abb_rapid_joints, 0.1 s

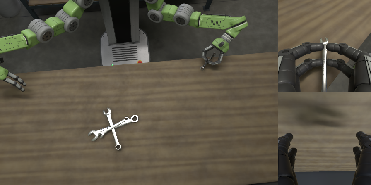R joints 46 58 46 23 135 149 -8, 559 -597 108, 34 0 -94, 0 100 0, 126, tips 18 -74 147, 18 74 147, -18 74 147, -18 -74 147. L joints 58 16 82 17 129 -158 82, 484 473 47, 55 -59 -59, -73 -68 0, 4, tips 18 10 131, 18 -9 131, -18 -11 131, -18 11 131. Torso joints 470. Camera 966 34 1153, -29 3 -96, 9 100 1
T_ROB_R: MoveAbsJ [45.6,58.5,46.3,23.4,134.8,148.5,-8.1], vmax, fine, tool0;
T_ROB_R: g_MoveTo 126.1;
T_ROB_R: Set_thumb [18.4,-73.8,146.7];
T_ROB_R: Set_index [18.4,73.7,146.7];
T_ROB_R: Set_middle [-18.4,73.7,146.7];
T_ROB_R: Set_ring [-18.4,-73.7,146.7];
T_ROB_L: MoveAbsJ [58.2,16.5,82.5,16.6,129.4,-157.8,82.1], vmax, fine, tool0;
T_ROB_L: g_MoveTo 3.5;
T_ROB_L: Set_thumb [18.4,10.0,130.8];
T_ROB_L: Set_index [18.4,-9.5,130.6];
T_ROB_L: Set_middle [-18.4,-10.6,130.7];
T_ROB_L: Set_ring [-18.4,10.8,130.8];
Set_torso [469.5];

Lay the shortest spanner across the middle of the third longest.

T_ROB_R: Set_index [18.4,73.6,146.7];
T_ROB_R: Set_middle [-18.4,73.6,146.7];
T_ROB_L: MoveAbsJ [58.1,16.7,82.9,16.1,129.7,-157.9,82.5], vmax, fine, tool0;
T_ROB_L: g_MoveTo 4.0;
T_ROB_L: Set_thumb [18.4,9.9,130.8];
T_ROB_L: Set_index [18.4,-9.4,131.3];
T_ROB_L: Set_middle [-18.4,-7.0,128.8];
T_ROB_L: Set_ring [-18.4,6.8,128.8];
